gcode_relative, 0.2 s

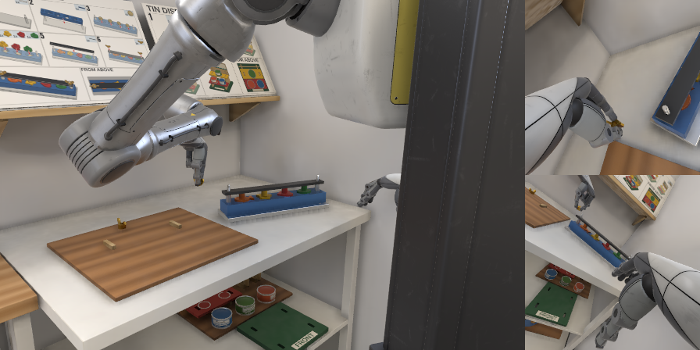R 357 -159 62, 31 12 -94, 88 33 34, 104, tips 9 -10 133, 25 112 135, 7 113 135, -11 113 131. L 644 254 104, 1 1 -100, -95 32 -1, 5, tips 16 -35 134, 17 -65 135, 7 -48 72, -11 -44 63. Base. Camera -485 400 415, 93 -27 -25, -28 -96 2

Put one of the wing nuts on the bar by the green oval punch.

T1 G91 G1 X0.2 Y-0.3 Z-0.1
T2 G91 G1 X-0.4 Y-43.7 Z7.4 A0.0 B0.0 C-1.3 S0.0
T2 M100 (middle) 0.0 -0.1 -0.9
T2 M100 (ring) 0.0 -0.5 -1.8
